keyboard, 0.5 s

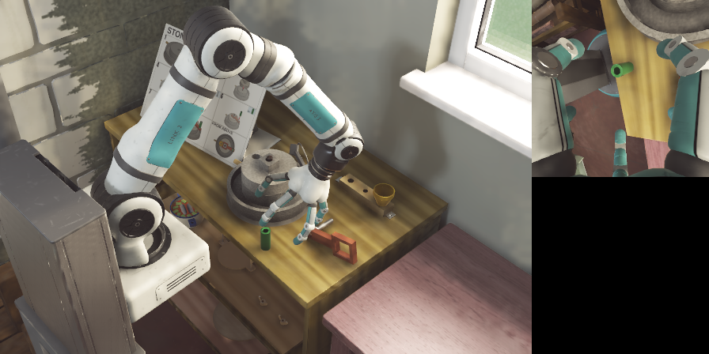R 42 1077 1110, -49 87 1, 77 43 -48, 139, tips 0 -76 146, 72 -23 147, 47 65 146, -45 62 146, -72 -23 146. Base. Camera 1199, 0 66 76, 100 0 0

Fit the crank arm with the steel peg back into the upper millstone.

> d69 r2 w2 i9 q40 l5 x2
